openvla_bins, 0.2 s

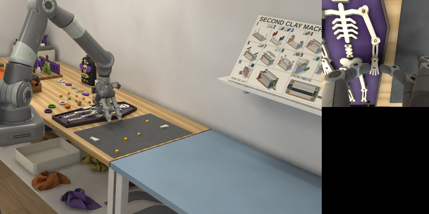R -296 37 2090, -8 94 33, 63 31 -72, 20, tips 0 -23 158, 30 116 164, 0 20 161, -30 116 164. Base. Camera 786, 7 -94 -34

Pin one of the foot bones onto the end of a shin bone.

128 127 128 128 128 128 35 128 128 127 128 131 126 128 128 128 128 131 126 128 128 128
